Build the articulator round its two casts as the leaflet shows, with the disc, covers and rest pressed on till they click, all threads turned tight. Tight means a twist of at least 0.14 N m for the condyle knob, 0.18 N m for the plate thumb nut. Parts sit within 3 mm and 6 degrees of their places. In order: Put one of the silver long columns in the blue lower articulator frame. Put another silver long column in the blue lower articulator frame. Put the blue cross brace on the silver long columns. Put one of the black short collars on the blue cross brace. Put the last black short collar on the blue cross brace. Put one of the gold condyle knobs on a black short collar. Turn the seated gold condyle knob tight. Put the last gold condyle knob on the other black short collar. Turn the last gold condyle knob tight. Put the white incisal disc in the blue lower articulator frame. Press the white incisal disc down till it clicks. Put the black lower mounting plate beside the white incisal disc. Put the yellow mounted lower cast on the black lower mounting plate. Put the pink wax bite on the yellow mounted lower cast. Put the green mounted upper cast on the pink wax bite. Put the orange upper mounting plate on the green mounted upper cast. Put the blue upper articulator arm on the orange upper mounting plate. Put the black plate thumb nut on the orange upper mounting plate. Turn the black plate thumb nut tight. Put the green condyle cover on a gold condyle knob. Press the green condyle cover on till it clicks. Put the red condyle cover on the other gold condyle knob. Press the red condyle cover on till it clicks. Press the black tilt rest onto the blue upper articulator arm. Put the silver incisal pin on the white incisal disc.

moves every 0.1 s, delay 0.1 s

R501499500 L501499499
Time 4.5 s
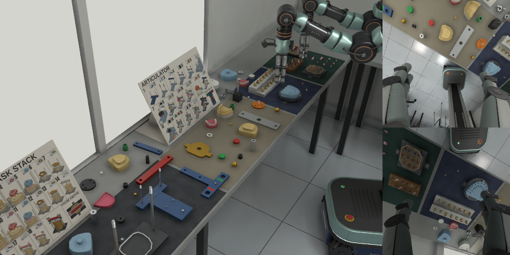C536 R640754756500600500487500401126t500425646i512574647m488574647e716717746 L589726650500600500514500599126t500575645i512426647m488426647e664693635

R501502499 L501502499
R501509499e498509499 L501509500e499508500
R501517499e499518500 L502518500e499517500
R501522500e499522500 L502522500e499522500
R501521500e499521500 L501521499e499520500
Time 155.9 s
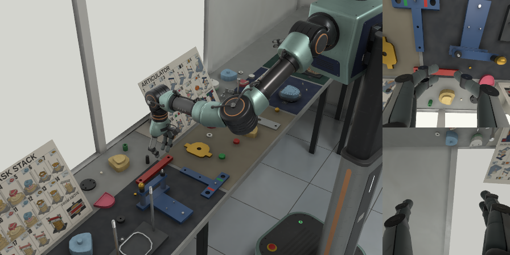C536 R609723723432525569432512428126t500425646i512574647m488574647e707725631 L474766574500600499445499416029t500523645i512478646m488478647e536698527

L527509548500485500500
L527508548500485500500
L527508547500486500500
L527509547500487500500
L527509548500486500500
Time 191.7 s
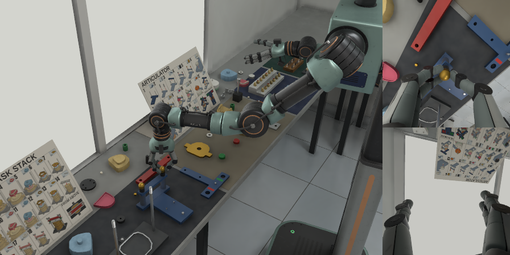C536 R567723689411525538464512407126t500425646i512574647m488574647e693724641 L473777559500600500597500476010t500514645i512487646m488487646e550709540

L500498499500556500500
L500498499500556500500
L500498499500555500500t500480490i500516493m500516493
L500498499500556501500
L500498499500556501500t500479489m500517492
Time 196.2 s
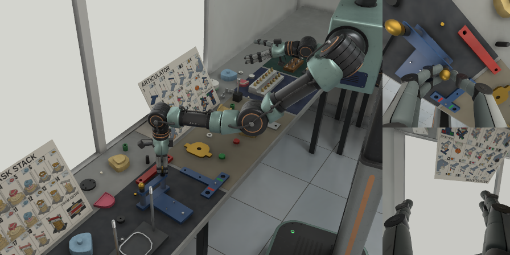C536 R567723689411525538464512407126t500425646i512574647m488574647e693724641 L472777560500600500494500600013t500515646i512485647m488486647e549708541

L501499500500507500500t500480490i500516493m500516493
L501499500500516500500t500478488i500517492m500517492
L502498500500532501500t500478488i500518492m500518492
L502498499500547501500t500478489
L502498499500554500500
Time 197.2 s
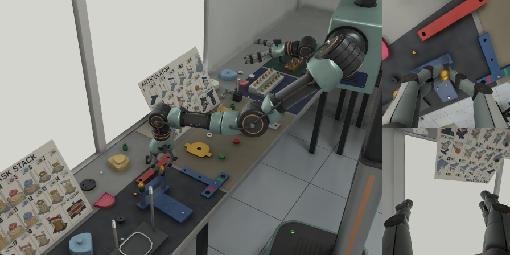C536 R567723689411525538464512407126t500425646i512574647m488574647e693724641 L473777559500600500599500517009t500513645i512487646m488487646e550708540

L501498498500556500500
L501498499500555500500
L501498499500556500500
L500498499500555501500
L500498499500556501500
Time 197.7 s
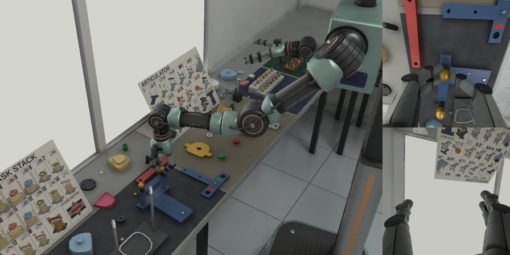C536 R567723689411525538464512407126t500425646i512574647m488574647e693724641 L473777559500600500566501424009t500513645i512487646m488488646e550708540

L500498499500555500500
L500498499499556500500
L500498500499556500500
L500498500499556500500
L500498500500556500500
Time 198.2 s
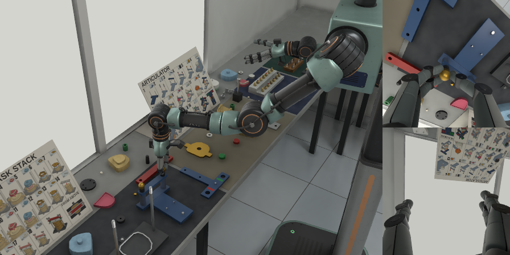C536 R567723689411525538464512407126t500425646i512574647m488574647e693724641 L472777559500600500471500404009t500513645i512487646m488487646e549708540

L500498500500556500500
L501498500500556500500
L501498501500555501500
L501498501500554501500t500483492i500513495m500513495
L501498501499545501500t500494498i500505499m500504499
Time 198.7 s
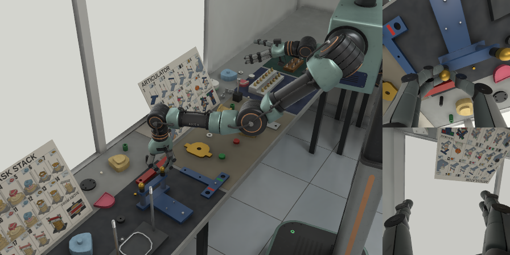C536 R567723689411525538464512407126t500425646i512574647m488574647e693724641 L472777559500600501403500474009t500514645i512487646m488487646e549707540

L501498500499532500500t500501500i500499500m500499500
L501498500500511500500t500502500i500498500m500498500
L501499499500489500500t500503499i500497499m500497499
L502499498500468500500t500503499i500496499m500496499
L502499498500452500500t500506500i500494500m500494500
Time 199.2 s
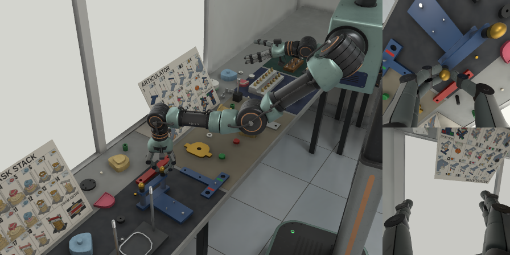C536 R567723689411525538464512407126t500425646i512574647m488574647e693724641 L472777559500600500402500479017t500517645i512483646m488483646e549707541

L502499499500446500500
L502499500500445500500i500497501
L502499500500445500500
L502498499500445500500
L502498499501444500500
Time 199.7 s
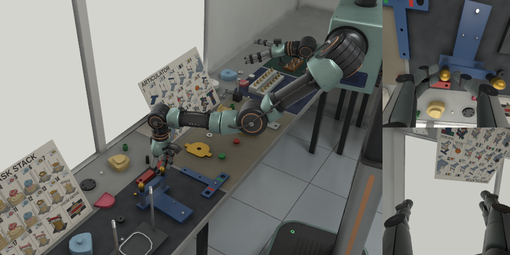C536 R567723689411525538464512407126t500425646i512574647m488574647e693724641 L472777559500600500465500406026t500522645i512478647m488479646e549707540

L502499499501445500500
L503499500500444500500
L503499501500444500500
L503499501500444500500
L502499501500444500500
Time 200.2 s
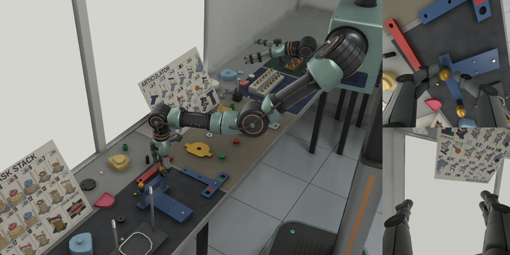C536 R567723689411525538464512407126t500425646i512574647m488574647e693724641 L473777559500600500561500421026t500522645i512478647m488479646e550708540

L502499501500444500500
L501499501500444500500
L501499500500446500500
L501498501500446500500
L501498501500444500500
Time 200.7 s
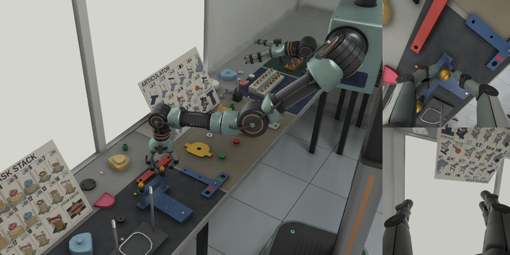C536 R567723689411525538464512407126t500425646i512574647m488574647e693724641 L473777559500600500599500510026t500522645i512478647m488479646e550708540

L501499501500444501500
L501499501500446501500
L501499501501445500500
L500498500501444500500
L500499499500446500500t500497500i500505500m500504500
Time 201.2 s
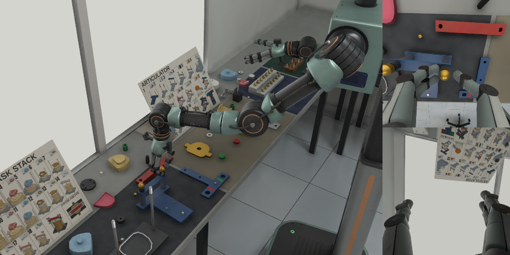C536 R567723689411525538464512407126t500425646i512574647m488574647e693724641 L473777560500600500543500590026t500522645i512478647m488479646e550708541

L500499500500456500500t500496500m500505500
L500499501500468500500i500506500
L501499500500483500500t500496501i500506500m500505500
L501498500500494500500t500496501i500506500m500505500
Lt500496500i500503500m500505500
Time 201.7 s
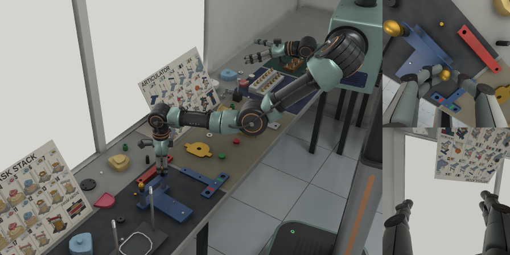C536 R567723689411525538464512407126t500425646i512574647m488574647e693724641 L472777560500600500494500600015t500517646i512485647m488485647e549708541

Li500500499m500501500
L501499500500501500500t500491496i500508496m500507497
L501499500500507500500t500481491i500516493m500514494
L502498500500515500500t500479490i500518493m500516493
L502498500500529501500
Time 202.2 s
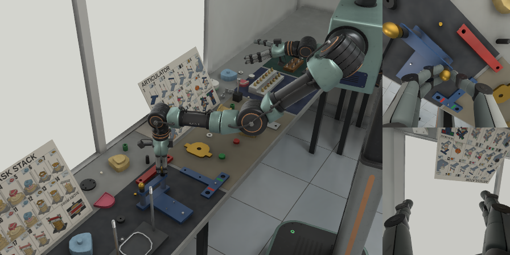C536 R567723689411525538464512407126t500425646i512574647m488574647e693724641 L472777560500600500505500600010t500514645i512487646m488487646e549708541

L502498500500541501500
L502498499500547500500
L502498499500549500500
L502498499500549500500
L502498499500549500500
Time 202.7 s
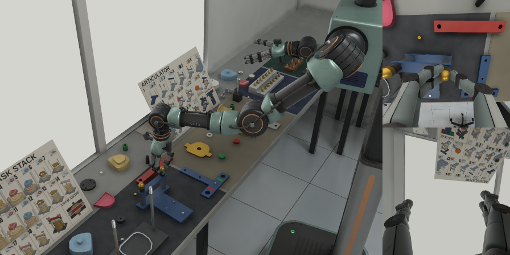C536 R567723689411525538464512407126t500425646i512574647m488574647e693724641 L473777560500600500578500563009t500514645i512487646m488487646e550708541

L502498499500548500500
L502498499500549500500
L502498499500550500500
L502498499500549500500
L501498499500548500500
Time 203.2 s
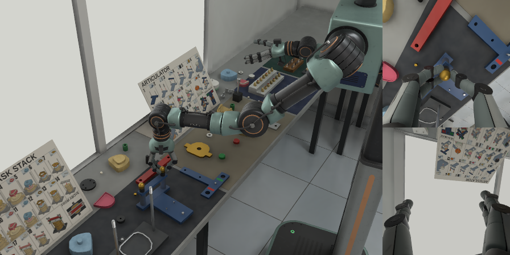C536 R567723689411525538464512407126t500425646i512574647m488574647e693724641 L473777559500600500598500479009t500514645i512487646m488487646e550708540

L501498499500548500500
L501498499500544501500
L501498499500540501500
L501498499500531500500
L501498499499525500500
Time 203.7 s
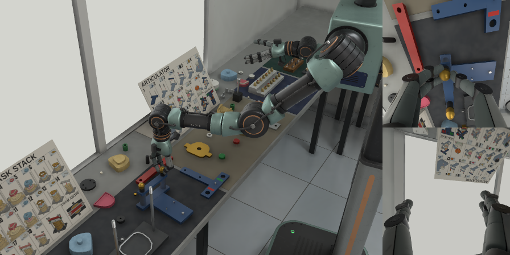C536 R567723689411525538464512407126t500425646i512574647m488574647e693724641 L473777559499600501557501418009t500514645i512487646m488487646e550708540

L501498499499523500500
L501498499500521500500
L501498499500521500500
L501498499500520500500
L501498500500515500500t500480490i500518493m500516493
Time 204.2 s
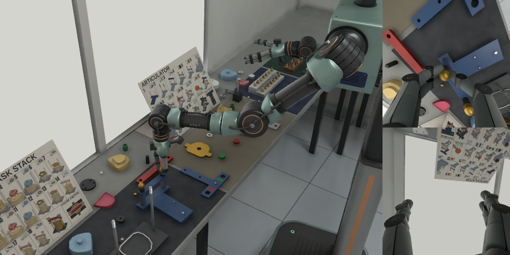C536 R567723689411525538464512407126t500425646i512574647m488574647e693724641 L472777559500600500521501402009t500514645i512487647m488487646e550708540

L501498500500510500500t500477488i500520491m500518492
L501498500499508500500t500475486i500522490m500520490
L501498499499507500500t500474485i500523489m500521490
L501499500500498500500
hold
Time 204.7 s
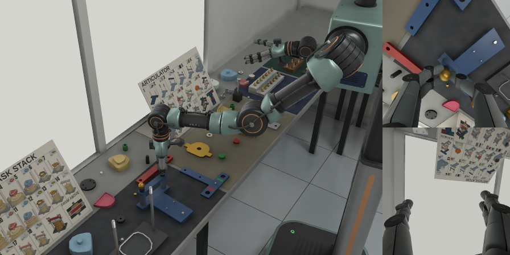C536 R567723689411525538464512407126t500425646i512574647m488574647e693724641 L472777559500600500510500400009t500513645i512488646m488488646e549708540

hold
hold
hold
L501499500500505500500
L501500500500510500500
L501501500500514500500
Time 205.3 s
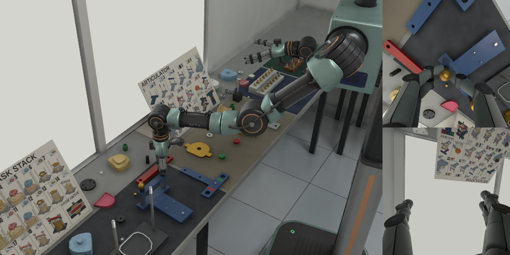C536 R567723689411525538464512407126t500425646i512574647m488574647e693724641 L472777559500600501507501400009t500513645i512488646m488488646e549707540

L501501500499516501500
L501500500499520501500
L501500500500523500500
L501501500500516500500
hold
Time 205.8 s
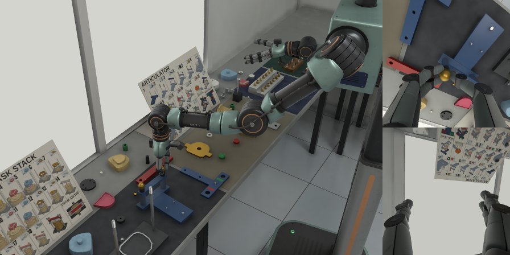C536 R567723689411525538464512407126t500425646i512574647m488574647e693725641 L472778559500600500474500403009t500513645i512488646m488488646e549707540

hold
L501500500500506500500
L501500500500512500500
L501500500500514500500
L501500500500513500500
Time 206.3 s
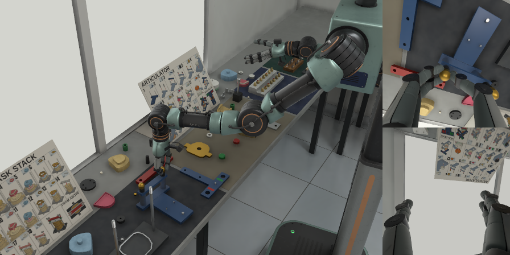C536 R567723689411525538464512407126t500425646i512574647m488574647e693725641 L472778559500600501462500407009t500513645i512487646m488488646e549707540

L501500500499509500500
L501500500499504500500
hold
hold
L501500500500505500500
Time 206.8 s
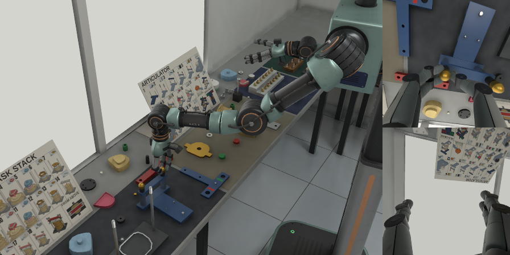C536 R567723689411524538464512407126t500425646i512574647m488574647e693725641 L472778559500600500453500412009t500513645i512487646m488488646e549707541

L501500500500510500500
L501500500500513500500
L501500500500512500500
L501500500500508500500
hold
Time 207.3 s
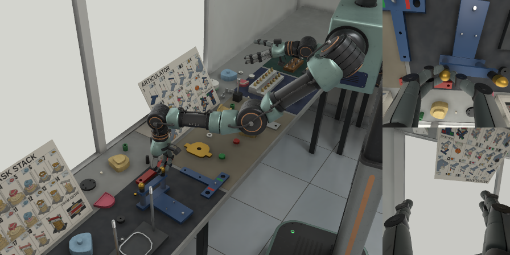C536 R567723689411525538464512407126t500425646i512574647m488574647e693724641 L472778559500600500439500421009t500513645i512487646m488488646e548707541

hold
Lt500480490i500518492m500516493
Lt500493497i500506498m500506498
Lt500501500i500499500m500499500
Lt500502500i500498500m500498500
Lt500502500i500497500m500497500
Lt500503500i500496500m500496500
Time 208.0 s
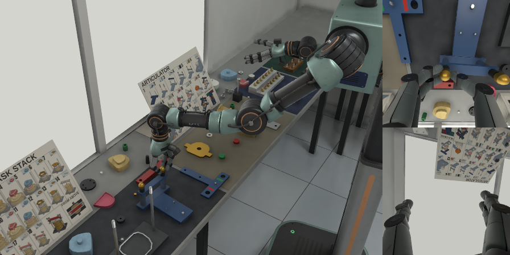C536 R567723689411525538464512407126t500425646i512574647m488574647e693725641 L472778559500600500438500422014t500516645i512485647m488486646e548707541

L502500499t500507500i500493500m500492500
Lt500506500m500492500
Lm500495501
Li500499500
L501496500t500504501i500495500m500496501
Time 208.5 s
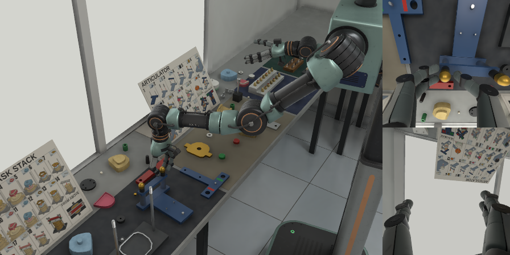C536 R567723689411524538464512407126t500425646i512574647m488574647e693724641 L472778559500600500437500422028t500523645i512478647m488478647e549707541

L501484500t500506501i500494500m500495500
L501472500t500505500
L504467501500497501500
L509469502500494500500
L515480504500489500500
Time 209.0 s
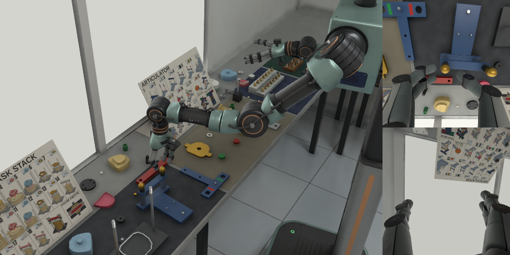C536 R567723689411525538464512407126t500425646i512574647m488574647e693724641 L473767559499600500440500420039t500529645i512472647m488473647e551709538

L520490506500483500500
L526504508500478499500
L531513509500474499500
L535520510500471500500
L536523510500469500500
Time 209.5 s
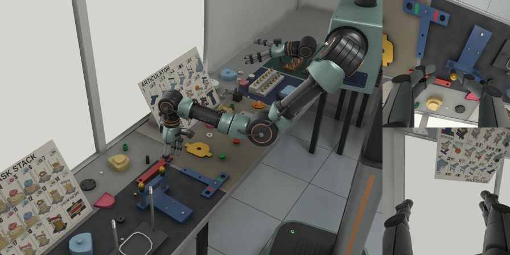C536 R567723689411525538464512407126t500425646i512574647m488574647e693724641 L485767563500600500473500404039t500529645i512472647m488473647e562719536

L530519509501474500500
L521514506501481500500
L511507504500490500500
L504502501
hold
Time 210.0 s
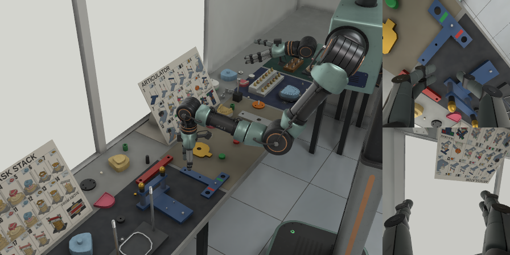C536 R567723689411524538464512407126t500425646i512574647m488574647e693725641 L497775566499600500508500400039t500529645i512472647m488473647e570724536

hold
hold
hold
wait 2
L500499499
hold
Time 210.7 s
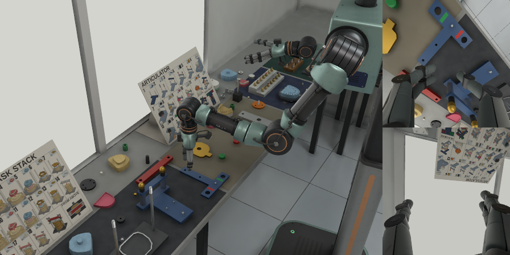C536 R567723689411525538464512407126t500425646i512574647m488574647e693725641 L497775566500600500508500400039t500529645i512472647m488473647e570724536

hold
hold
B501498498
B502491491
B505482480
B507472469
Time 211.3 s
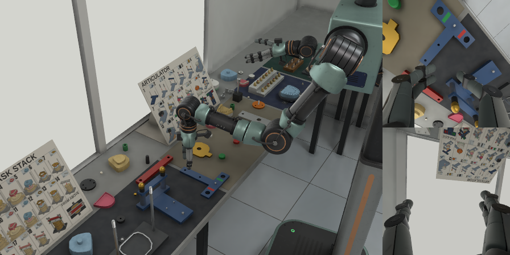C536 R570722693412524540462513408126t500425646i512574647m488574647e695725644 L496775572500600501505501400039t500529645i512472647m488473647e570724542

B509462460
B511454451
B513447443
B513442438
B513436432
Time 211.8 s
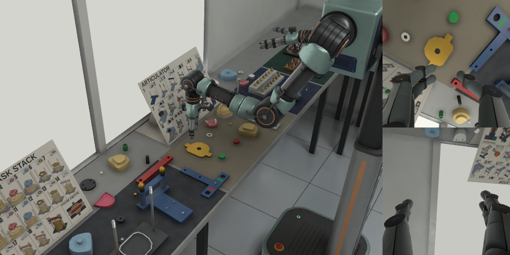C536 R598723732421525556445512417126t500425646i512574647m488574647e712724659 L504775627500600500486500401039t500529645i512472647m488473647e570724582

L502498499500500500500 B514433428
B514433427
B514433427
B514433428
B514435431
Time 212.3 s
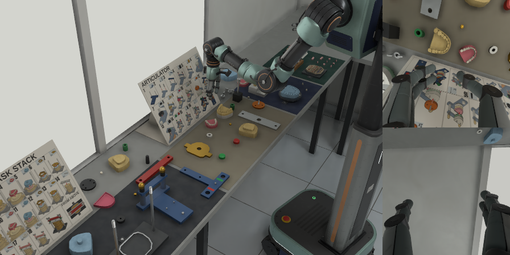C536 R651723775439525575425512435126t500425646i512574647m488574647e741724674 L532775699500600500460500408039t500529645i512472647m488473647e583724638

B513440436
B512447442
B511454449
B509460456
B507469466
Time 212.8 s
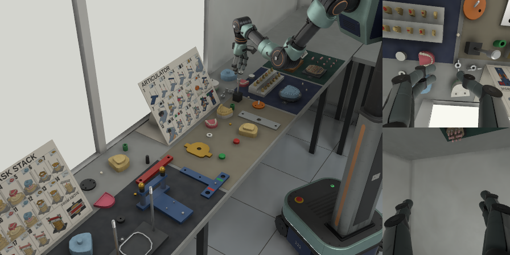C536 R699723798455525586413512452126t500425646i512574647m488574647e765724680 L566775749500600500442500419039t500529645i512472647m488473647e603724678

B505479477
B504488487
hold
L498500498
hold
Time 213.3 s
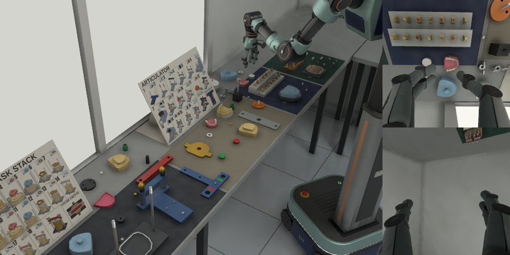C536 R710723801459525588411512456126t500425646i512574647m488574647e770725681 L575775758500600500438500421039t500529645i512472647m488473647e609723686

hold
hold
hold
hold
hold
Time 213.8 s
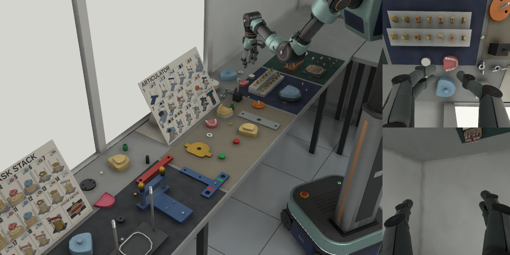C536 R710723801459525588411512456126t500425646i512574647m488574647e770725681 L575775758500600500438500421039t500529645i512472647m488473647e609724686

hold
L503507505500494500500
L508515513500488500500
L512523520500482500500
L513527523500478501500
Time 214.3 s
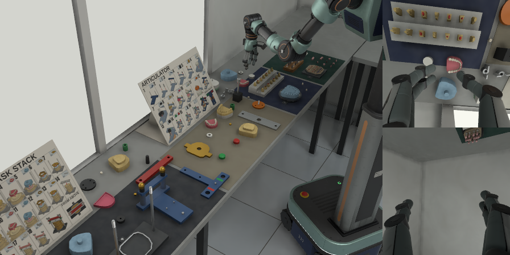C536 R710723801459525588411512456126t500425646i512574647m488574647e770725681 L577781763500600500452500412039t500529645i512472647m488473647e612723691

L514529524500478501500
L513527523500479500500
L509520517501484500500
L506512510501489501500
L504506505500494501500
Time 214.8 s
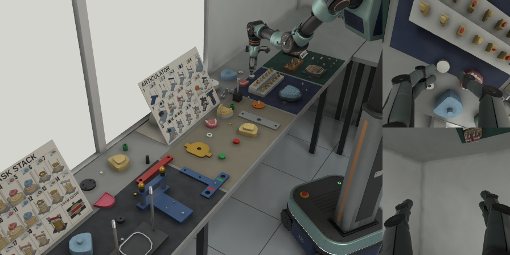C536 R710723801459525588411512456126t500425646i512574647m488574647e770725681 L583794773500600500483499402039t500529645i512472647m488473647e615718703

L502502502500497500500
hold
L500500499
hold
hold
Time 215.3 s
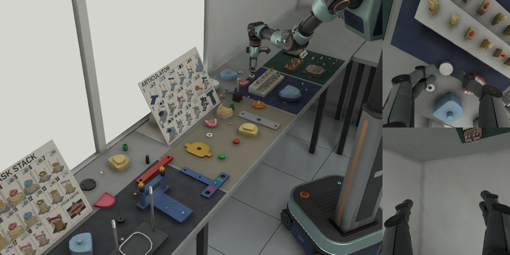C536 R710723801459525588411512456126t500425646i512574647m488574647e770724681 L583795774500600499485499401039t500529645i512472647m488473647e615717704

hold
L500507498
L499514497501500500500
L499516498
L499513499
L500507500
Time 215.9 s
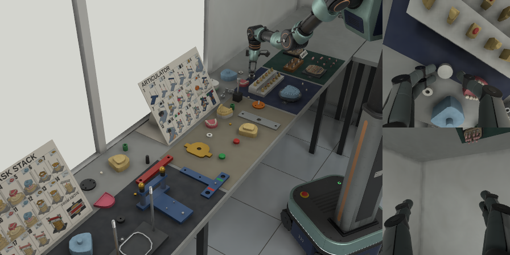C536 R710723801459525588411512456126t500425646i512574647m488574647e770724681 L583801774500600500485500401039t500529645i512472647m488473647e615716705

hold
hold
Lt500496500i500504500m500505500
Lt500495500i500505500
Li500505500m500505500
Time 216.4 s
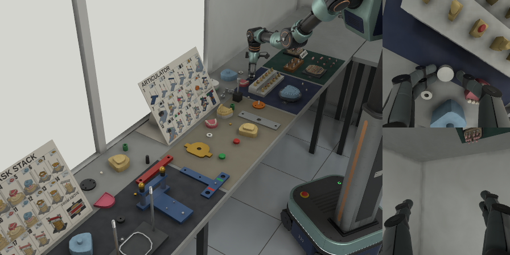C536 R710723801459525588411512456126t500425646i512574647m488574647e770724681 L583802774500600500485500401034t500526645i512475647m488476647e614716706

Lt500495500i500505500m500505500
Lt500495500i500505500m500505500
Li500505500m500505500
Lt500501500i500506500m500501500
Lt500496499i500504499m500504499
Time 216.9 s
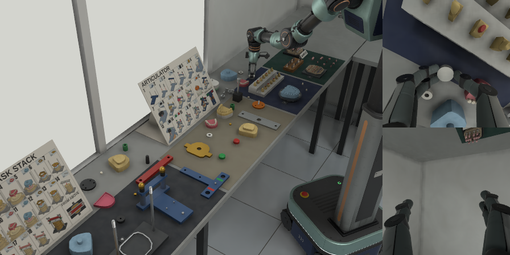C536 R710723801459525588411512456126t500425646i512574647m488574647e770724681 L583802774500600500485500401026t500523646i512479647m488480647e614716706

Lt500489496i500507497m500508497
Lt500483494i500511496m500512496
Lt500483494i500512496m500513496
Lt500484494m500513496
Lt500487495i500510496m500511496
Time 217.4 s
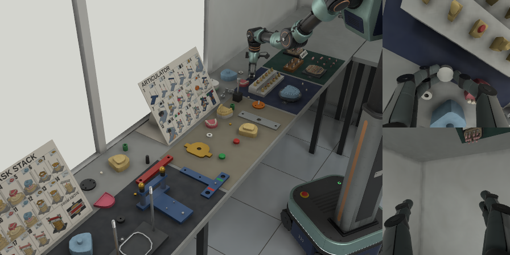C536 R710723801459525588411512456126t500425646i512574647m488574647e770724681 L583802774500600500485500401023t500520645i512480647m488481647e614716706

Lt500489496i500509497m500509497
hold
hold
L500488498
L499476496500501500500
L497467489500503500500
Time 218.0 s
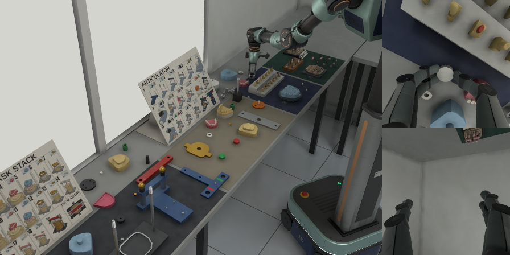C536 R710723801459525588411512456126t500425646i512574647m488574647e770725681 L583799774500600500485500401023t500520645i512480646m488481647e615718703

L495465480500506500500t500487495i500510497m500511496
L492463471500508500500t500486495i500511497m500512496
L490462465500510500500t500484494i500512496m500513495
L490464463500511500500
L489465462499512500500
